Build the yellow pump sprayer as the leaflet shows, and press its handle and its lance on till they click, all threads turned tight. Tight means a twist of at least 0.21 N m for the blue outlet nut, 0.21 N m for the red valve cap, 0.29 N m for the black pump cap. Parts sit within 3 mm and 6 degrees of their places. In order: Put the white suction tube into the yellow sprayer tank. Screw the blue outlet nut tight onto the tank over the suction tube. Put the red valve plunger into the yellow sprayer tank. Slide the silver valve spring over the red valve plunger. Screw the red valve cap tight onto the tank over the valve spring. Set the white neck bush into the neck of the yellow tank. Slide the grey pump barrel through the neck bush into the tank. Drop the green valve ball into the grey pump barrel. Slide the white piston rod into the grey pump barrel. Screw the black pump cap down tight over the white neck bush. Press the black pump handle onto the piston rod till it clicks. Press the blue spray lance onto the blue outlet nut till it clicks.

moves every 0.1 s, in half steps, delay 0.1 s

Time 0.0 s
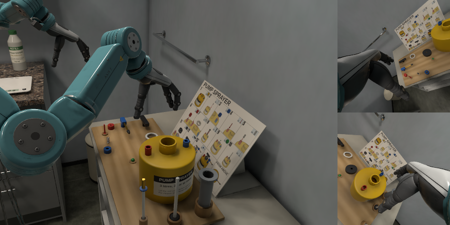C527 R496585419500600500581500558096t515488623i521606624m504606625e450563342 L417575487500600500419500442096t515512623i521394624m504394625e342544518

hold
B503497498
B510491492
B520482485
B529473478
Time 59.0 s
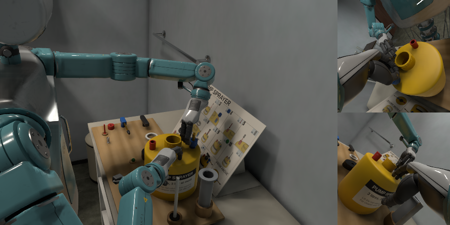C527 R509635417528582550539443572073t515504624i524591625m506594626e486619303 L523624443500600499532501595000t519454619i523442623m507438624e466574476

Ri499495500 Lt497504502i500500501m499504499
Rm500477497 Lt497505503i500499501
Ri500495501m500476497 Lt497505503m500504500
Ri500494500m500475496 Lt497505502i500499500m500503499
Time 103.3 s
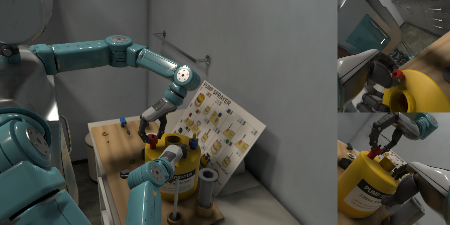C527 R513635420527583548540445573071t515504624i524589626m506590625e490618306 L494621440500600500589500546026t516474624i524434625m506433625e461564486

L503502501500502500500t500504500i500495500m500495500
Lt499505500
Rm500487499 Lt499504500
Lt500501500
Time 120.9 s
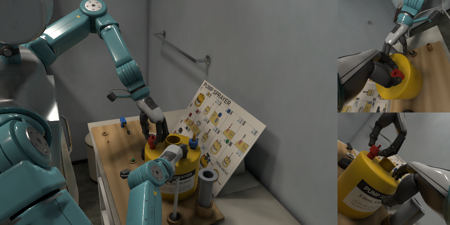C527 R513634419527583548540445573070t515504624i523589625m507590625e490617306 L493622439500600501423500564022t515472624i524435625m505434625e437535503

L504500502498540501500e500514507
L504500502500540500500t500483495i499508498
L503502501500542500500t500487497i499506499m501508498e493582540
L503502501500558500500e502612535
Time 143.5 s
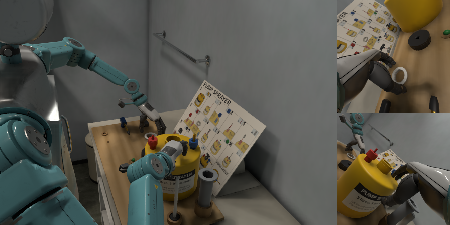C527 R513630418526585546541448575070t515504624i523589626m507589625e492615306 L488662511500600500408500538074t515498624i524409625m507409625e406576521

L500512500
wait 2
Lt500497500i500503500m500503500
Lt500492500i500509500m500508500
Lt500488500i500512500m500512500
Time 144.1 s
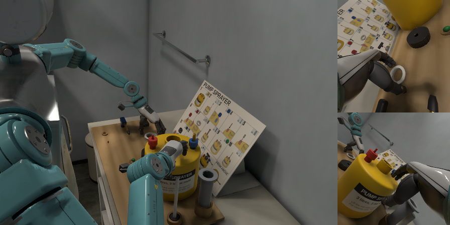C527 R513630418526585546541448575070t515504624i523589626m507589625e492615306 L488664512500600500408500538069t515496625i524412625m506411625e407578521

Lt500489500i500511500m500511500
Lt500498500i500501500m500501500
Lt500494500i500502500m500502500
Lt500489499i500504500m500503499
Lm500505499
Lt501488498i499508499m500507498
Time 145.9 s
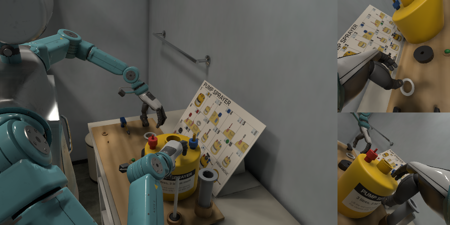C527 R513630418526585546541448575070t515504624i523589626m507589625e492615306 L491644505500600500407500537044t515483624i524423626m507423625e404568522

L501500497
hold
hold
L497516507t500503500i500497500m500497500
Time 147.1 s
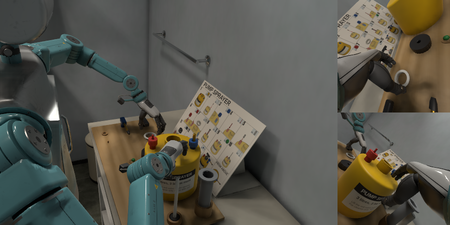C527 R513630418526585546541448575070t515504624i523589626m507589625e492615306 L488658511499600500407499537074t515498625i524409626m507409625e404575521

L499506503
hold
hold
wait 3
L503498501499500498500
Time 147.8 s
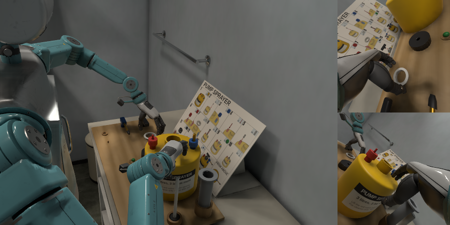C527 R513630418526585546541448575070t515504624i523589626m507589625e492615306 L487659512499600500407499537074t515498625i524409626m507409625e405575521

hold
L500500500
hold
hold
L498514501
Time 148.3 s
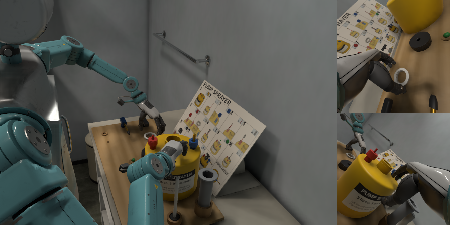C527 R513630418526585546541448575070t515504624i523589626m507589625e492615306 L488659512500600500407500537074t515498625i524409626m507409625e404575521

L498526501
L498530501
L500526500
L500516500
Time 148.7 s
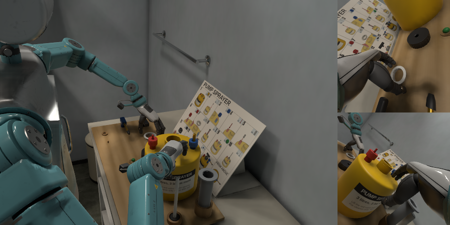C527 R513630418526585546541448575070t515504624i523589626m507589625e492615306 L487664512500600500407500537074t515498625i524409626m507409625e405577521

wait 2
Lt500498500i500502500m500503500
Lt500492500i500507500m500508500
Lt500489500i500511500m500512500
Lt500489500i500511500m500512500
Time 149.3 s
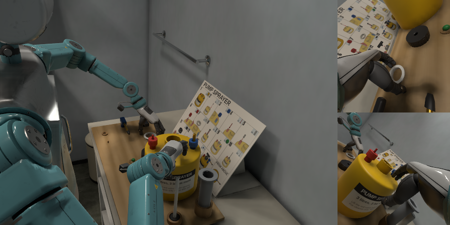C527 R513630418526585546541448575070t515504624i523589626m507589625e492615306 L487665512500600500407500537070t515496625i524411626m507411625e406579521

Lt500490500i500509500m500505500
Lt500502500m500501500
Lt501499500i499500500m500502500
Lt501494499i499502499m500504499
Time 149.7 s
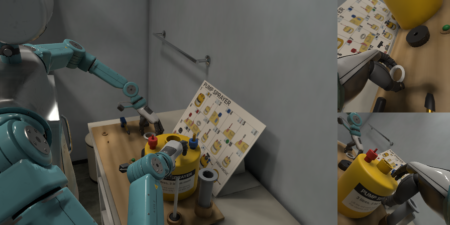C527 R513630418526585546541448575070t515504624i523589626m507589625e492615306 L487665512500600500407500537054t515490625i524421626m507420626e406579521

Lt501487499i499504499m500506499
hold
Lt500487499i500507500m500507499
hold
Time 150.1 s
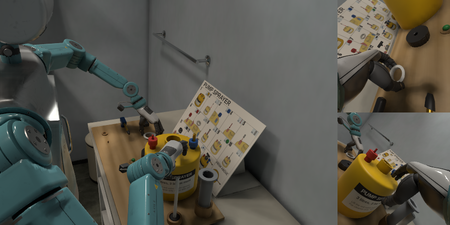C527 R513630418526585546541448575070t515504624i523589626m507589625e492615306 L487665512500600500407500537052t515488624i524421625m506421625e406579521

hold
L500496500i499506499
L500494500
L500490500
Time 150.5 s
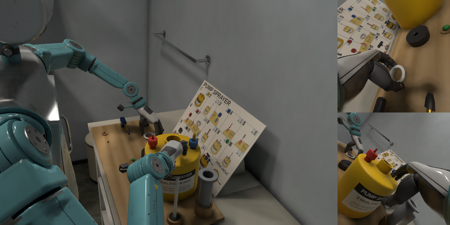C527 R513630418526585546541448575070t515504624i523589626m507589625e492615306 L487665512500600500407500537051t515488624i524421626m507422625e406578521

L500484500
L500470500e498476504
L501454497e492468506
L506432487e482466505
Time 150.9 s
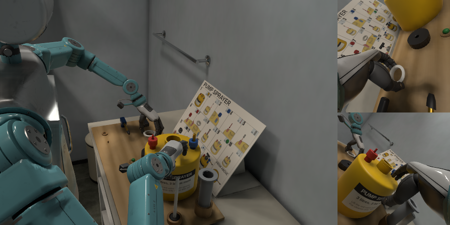C527 R513630418526585546541448575070t515504624i523589626m507589625e492615306 L487661512500600500407500537051t515488624i524421625m507422625e405576521

L508416473501498502500
L515410454
L521416438500498500500
L527428422500496500500
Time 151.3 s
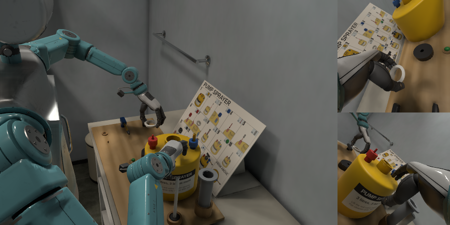C527 R513630418526585546541448575070t515504624i523589626m507589625e492615306 L490642504500600501407500536051t515488624i524422625m507422625e402567522

L531438412
L532446407498498501500e546472493
L531448405498498501500e551466490
L531450405
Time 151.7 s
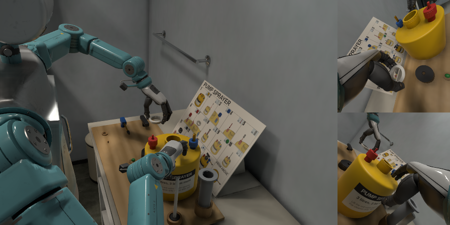C527 R513630418526585546541448575070t515504624i523589626m507589625e492615306 L496629486500600501406500534051t515488624i524422625m507422625e411560521

L532450404499498498500
L532452404499496498500
L533452406e569468471
L532454404500498500500e574466463
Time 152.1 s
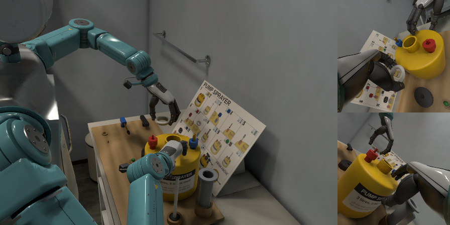C527 R513630418526585546541448575070t515504624i523589626m507589625e492615306 L503618465500600500405500532051t515488624i524422625m507422625e426554516

L532460404498496501500e575468455
L530480408
L528504419499498498500
L517526450
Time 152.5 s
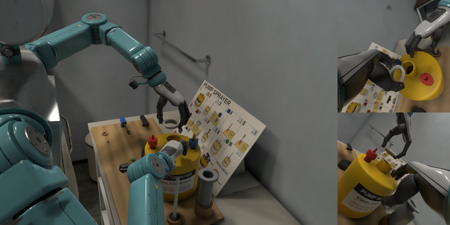C527 R513630418526585546541448575070t515504624i523589626m507589625e493615306 L510612445500600500405500531051t515488624i524422625m507422625e441550506

L507534481
L501522497500500500500
hold
L500500500
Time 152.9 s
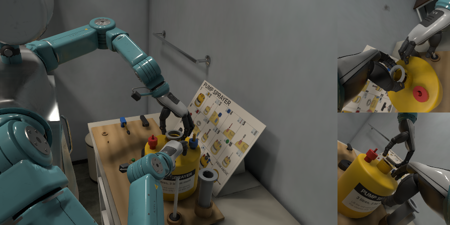C527 R513630418526585546541448575070t515504624i523589626m507589625e493615306 L511617440500600500405500530051t515488624i524422625m507422625e444553504

hold
hold
L497506499506500501500
L497510499510500501500
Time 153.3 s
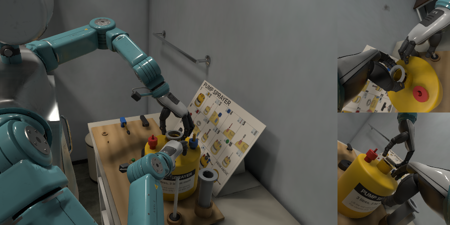C527 R513630418526585546541448575070t515504624i523589626m507589625e493615306 L511617440500600500405500530051t515488624i524422625m507422625e444553504

L500510500509500499500
L500510500
L498512501
L500512500
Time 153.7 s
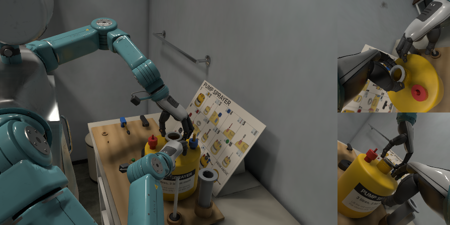C527 R513630418526585546541448575070t515504624i523589626m507589625e493615306 L511620441500600505405499530051t515488624i524422625m507422625e446553503

hold
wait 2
L500502500t500494500i500503500m500503500
Lt500501500i500501500m500501500
Li500499500m500499500
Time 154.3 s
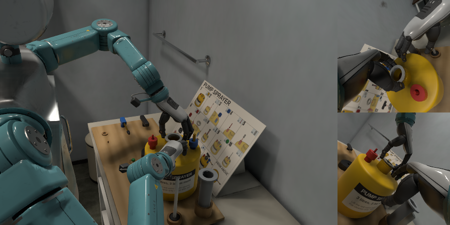C527 R513630418526585546541448575070t515504624i523589626m507589625e493615306 L511621440500600505405499530052t515489625i524421625m507421626e446554503

Lt500501500i500498500m500498500
Lt500501500i500497500m500497500
Lt500502500i500497500m500497500
Lt500505500i500494500m500494500
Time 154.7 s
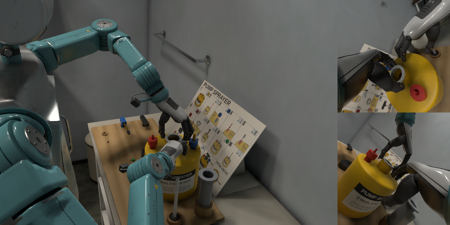C527 R513630418526585546541448575070t515504624i523589626m507589625e493615306 L511621440500600505405498530056t515491625i524419625m507419626e446554503

Lt500503500
Lt500501500
hold
L500488500
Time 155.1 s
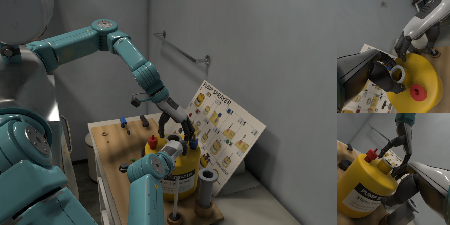C527 R513630418526585546541448575070t515504624i523589626m507589625e493615306 L511621440500600505405498530065t515494625i524414625m507414626e446554503

L500468500e494474499
L500454500
L500454500
L500468500
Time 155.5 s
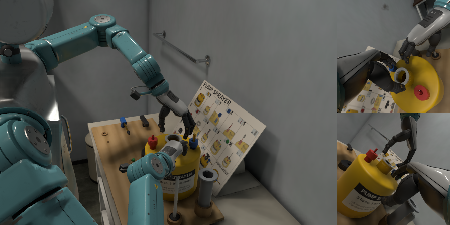C527 R513630418526585546541448575070t515504624i523589626m507589625e492615306 L511613440500600505405499530065t515493625i524414625m507414626e445549503

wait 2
L500500500
hold
Li500499500m500501499
Lt501504501i498494501m499512496
Lt501511500i495487500m498531481
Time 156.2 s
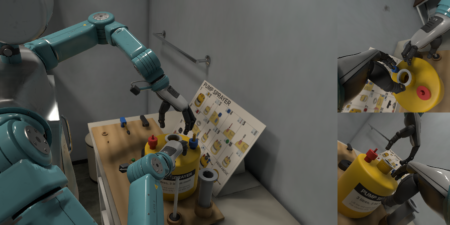C527 R513630418526585546541448575070t515504624i523589626m507589625e492615306 L511611440500600505405498530064t515493625i524413625m507414625e444548503

Lt501516499i494485499m499537463
Lt500515498i493487498m501529460
Lm501514471
hold
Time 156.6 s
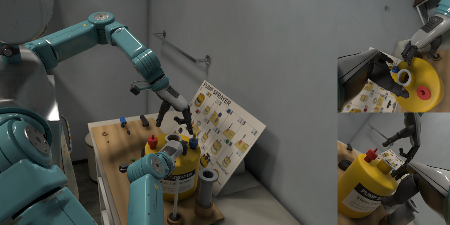C527 R513630418526585546541448575070t515504624i523589626m507589625e492615306 L511611440500600505405499530071t515511623i516395624m506455583e444548503

Lm500502493
Lm500500495
R502488499498500501500t500497500i500502500m500503500 L497496509t500495501i500506501
R504466499495500503500 L491492523t500490501i500512501
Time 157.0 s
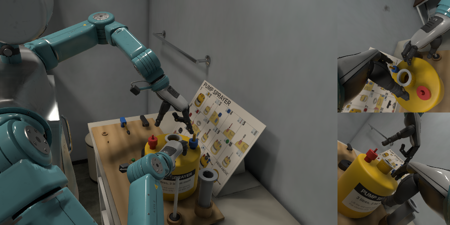C527 R513630418525586545541448575070t515504624i523590626m507589625e493615306 L511611441500600505405498530069t515511623i515398625m506457575e444548503

R520448494486502507500 L484492544498508501500t500488501i500512501
R549442484472504516500t500499500 L476498564497524502500t500489499i500507499
R573450473461506524500 L469502580497532502500t500489494i500507491
R587464468455506526500 L469504588496534501500t500488487i500510485e421520548
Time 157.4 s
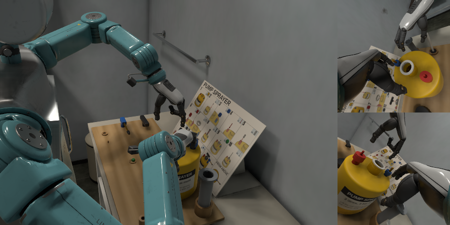C527 R520620415519593532547463580075t515502624i523591626m507592625e501606309 L507610451500600504409498540050t515498624i515410626m506456575e436549509

R582486467457506526500 L468506589497534499500t501488484i501511483
R564512474465504523500 L468506589498534501500t501490487i501510489
R542532484475504517500 L468508586497534502500t501488493i501510495
R520536494488502508500 L473508578497532502500t501490497i501510499
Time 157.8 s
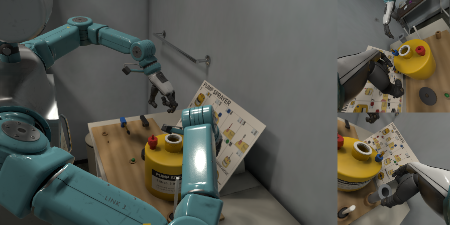C527 R536620408501600502554498584075t515502624i523591626m507592625e511592317 L499611473500600501423500564026t517482607i516426608m506456575e417557519

R504526499 L477510563498522501500t500495499i500505500
R500512500499500498500 L484510542500512500500t500499500i501504500
L491508523i500502500
hold
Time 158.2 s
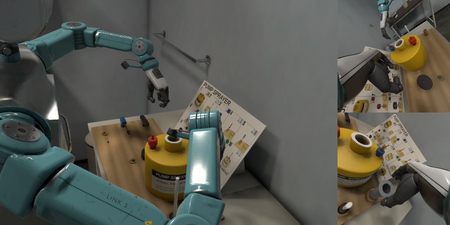C527 R536624407500600500554500584075t515502624i523591626m507592625e511593317 L496613482500600500430500572017t517477606i517432608m506457575e412560520

Lt500497500
Lt500499499i500502499
Lt500497499i500504499m500500498
Lt500499500i500501500m501500500
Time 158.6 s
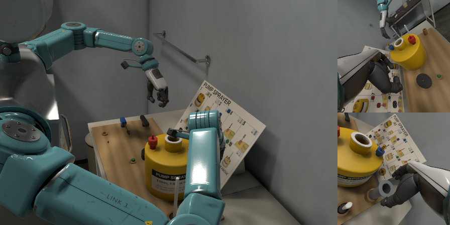C527 R537624407501600500554500584075t515502624i523591626m507592625e511593317 L495613483500600500430500572015t517475606i517434607m506457574e412560520

Lt500498500i500502500m500500499
Li500498500m500500501
Li500499500
R500508500
R499520498
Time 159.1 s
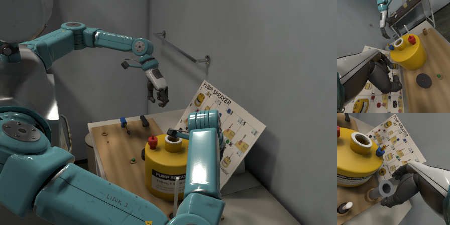C527 R537624407501600500554500584075t515502624i523591626m507592625e511593317 L495613483500600500430500572013t517473606i518434607m506457574e412560520

R499528498
R498528501501500502500
R500520500
R500508500
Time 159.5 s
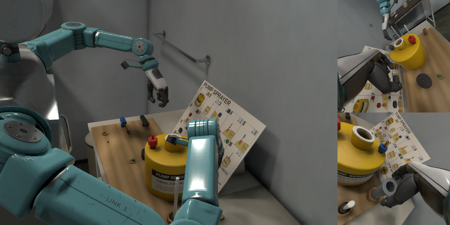C527 R536630407500600500554500584075t515502624i523591626m507592625e510595317 L495613483500600500430500572013t517473606i518434607m506457574e412560520

R500502500
hold
Rt500506500i500495500m500494500
Rt500511500i500490500m500489500
Rt500512500i500489500m500488500
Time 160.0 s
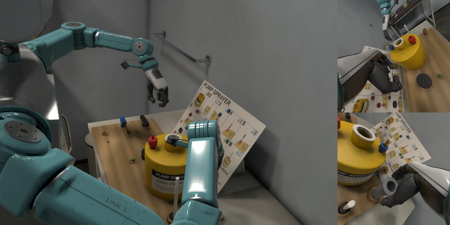C527 R536630407500600500554500584070t515504624i523589626m507589625e510596317 L495613483500600500430500572013t517473606i518434607m506457574e412560520

Rt500511500i500489500m500489500
Rt500502500i500499500m500499500
Rt500506499i500499499m500498499
Rt501512499i500497500m500496499
Rt501512499i500495500
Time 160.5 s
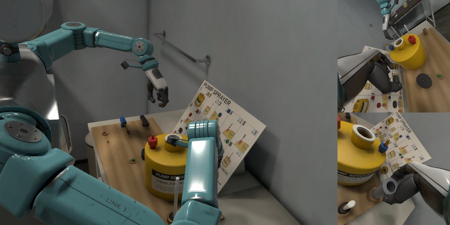C527 R536630407500600500554500584053t515513624i524581625m507581625e510596317 L495613483500600500430500572013t517473606i518434607m506457574e412560520

Rt501513499i499492500m500492499
Ri499492499
Rm500492499
Rt500513498
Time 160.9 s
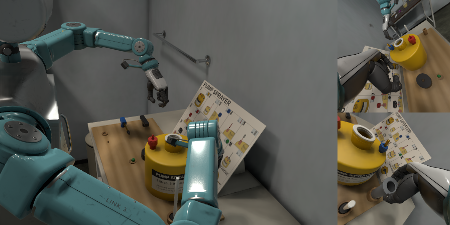C527 R536630407500600500554500584051t516513624i524580626m507580625e510596317 L495613483500600500430500572013t517473606i518434607m506457574e412560520

Rt500514498
R500498500
R500496500
R500490500
R500486500
R500478500
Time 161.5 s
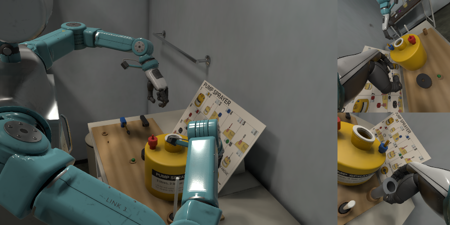C527 R536629407500600500554500584051t515513624i524580625m507580625e510595317 L495613483500600500430500572013t517473606i518434607m506457574e412560520

R500468500
R500460500
R500458500
R500456500
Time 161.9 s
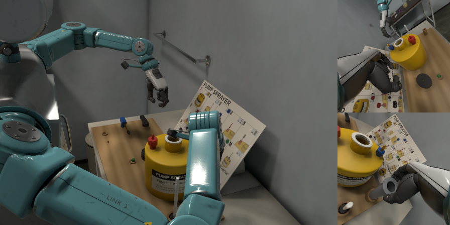C527 R536622407500600500554500584051t515513624i524580625m507580625e512592317 L495613483500600500430500572013t517473606i518434607m506457574e412560520

R500454500
R499442503
R498426504498498501500
R494412509
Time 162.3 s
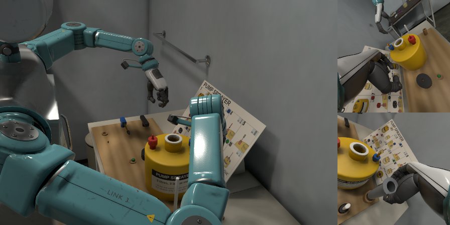C527 R536612407500600500554500584051t515513624i524580625m507580625e513588319 L495613483500600500430500572013t517473606i518434607m506457574e412560520

R488404518500498500500
R476406533500496500500
R465414545500496500500
R457426558500496500500e513448566
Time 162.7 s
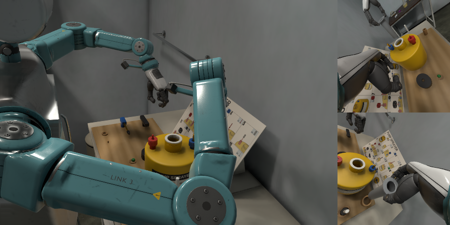C527 R533593411500600500552500585051t515513624i524580625m507580625e517579327 L495613483500600500430500572013t517473606i518434607m506457574e412560520

R451440567500494500500
R447452572500494500500
R443462577500496500500
R443476577500496500500
